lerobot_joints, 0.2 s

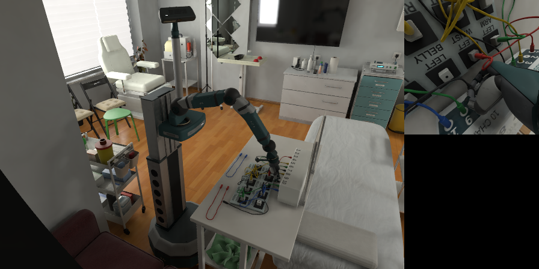R joints -8 66 80 13 -100, 693 54 894, 47 -53 -71, -1 79 -61, 1, tips 16 35 106, 18 57 108, 6 45 63. Torso joints 798. Base. Camera 936 -1193 1915, -45 74 -49, 86 50 -3
{"j1.pos": -8.1, "j2.pos": 65.9, "j3.pos": 79.5, "j4.pos": 12.9, "j5.pos": -99.5, "grip.pos": 1, "thumb_x.pos": 16.4, "thumb_y.pos": 35.1, "thumb_z.pos": 106.3, "index_x.pos": 18.4, "index_y.pos": 57.0, "index_z.pos": 108.2, "middle_x.pos": 6.5, "middle_y.pos": 45.2, "middle_z.pos": 62.5, "t1.pos": 798.3, "forward.pos": 0.0, "left.pos": 0.0, "turn_left.pos": 0.0}

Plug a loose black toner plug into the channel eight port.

{"j1.pos": -8.0, "j2.pos": 66.4, "j3.pos": 78.3, "j4.pos": 13.6, "j5.pos": -99.6, "grip.pos": 0, "thumb_x.pos": 17.8, "thumb_y.pos": 42.1, "thumb_z.pos": 103.2, "index_x.pos": 19.5, "index_y.pos": 50.4, "index_z.pos": 104.6, "middle_x.pos": 6.5, "middle_y.pos": 45.2, "middle_z.pos": 62.5, "t1.pos": 798.3, "forward.pos": -0.1, "left.pos": 0.0, "turn_left.pos": 0.0}
